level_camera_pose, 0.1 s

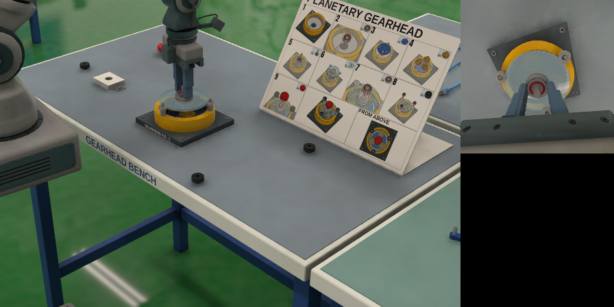R -101 755 1587, 1 100 0, 51 0 -86, 31. Base. Camera 843, 0 50 86, 100 -1 0
R475689647501600500551500414031 B500500500

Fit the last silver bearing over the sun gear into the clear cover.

R475689647500600500551500414046
